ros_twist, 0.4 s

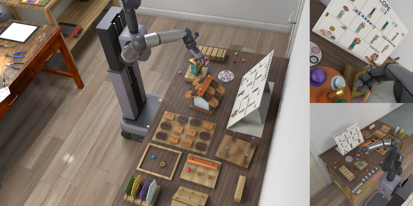R 506 -80 167, 0 0 -100, 86 -51 0, 28, tips 12 19 105, 20 60 105, 5 59 106, -8 33 55. Base. Camera 938 -1414 1527, -33 55 -77, 92 37 -13

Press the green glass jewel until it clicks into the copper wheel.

twist: {linear: {x: -0.002, y: -0.001, z: -0.034}, angular: {x: 0.00, y: 0.00, z: 0.00}}
gripper: {position: 0.029}
thumb: {thumb_x: 0.000, thumb_y: 0.000, thumb_z: 0.000}
index: {index_x: 0.000, index_y: 0.000, index_z: 0.000}
middle: {middle_x: 0.000, middle_y: 0.000, middle_z: 0.000}
ring: {ring_x: 0.000, ring_y: 0.000, ring_z: 0.000}
cmd_vel: {linear: {x: 0.000, y: 0.000}, angular: {z: 0.000}}
